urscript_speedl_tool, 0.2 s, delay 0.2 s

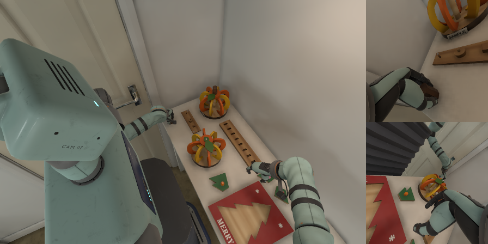R 212 784 293, 0 100 0, -75 0 66, 27, tips 13 12 104, 13 67 105, 6 37 62. L -161 917 693, 0 100 0, -20 0 -98, 20, tips 12 -22 104, 20 -54 106, 5 -56 105. Base. Camera 936, -8 80 59, 100 10 0

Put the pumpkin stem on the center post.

speedl(in_tool([-0.015, 0.131, 0.079, -0.11, 0.53, 0.93]), a=5) # right
rq_move(170) # right
set_thumb([0.000, 0.000, 0.000]) # right
set_index([0.000, 0.000, 0.000]) # right
set_middle([0.000, 0.000, 0.000]) # right
speedl(in_tool([0.052, 0.031, -0.061, 0.00, -0.01, 0.13]), a=5) # left
rq_move(238) # left
set_thumb([0.000, 0.000, 0.000]) # left
set_index([0.000, 0.000, 0.000]) # left
set_middle([0.000, 0.000, 0.000]) # left
set_base([0.000, 0.000, 0.00])
